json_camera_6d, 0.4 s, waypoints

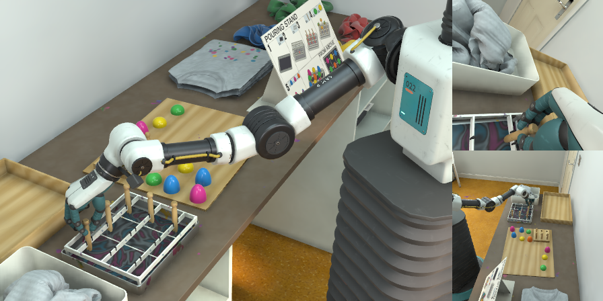R -311 173 1428, -7 83 55, -90 18 -39, 3, tips 15 37 124, 24 54 125, 6 56 125, -10 43 56, -22 42 51. Base. Camera 1025, 0 -83 -56
{"arm": {"position": [-0.311, 0.173, 1.428], "rotation": [0.421, 0.526, -0.739, -0.904, 0.180, -0.388], "gripper": 0.003, "thumb": [0.015, 0.037, 0.124], "index": [0.024, 0.054, 0.125], "middle": [0.006, 0.056, 0.125], "ring": [-0.010, 0.043, 0.056], "little": [-0.022, 0.042, 0.051]}, "base": [0.000, 0.000, 0.000]}

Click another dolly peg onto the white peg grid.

{"arm": {"position": [-0.311, 0.172, 1.429], "rotation": [0.421, 0.526, -0.739, -0.905, 0.186, -0.383], "gripper": 0.011, "thumb": [0.015, 0.032, 0.124], "index": [0.023, 0.059, 0.125], "middle": [0.006, 0.060, 0.125], "ring": [-0.010, 0.043, 0.056], "little": [-0.022, 0.042, 0.051]}, "base": [0.000, 0.000, 0.000]}
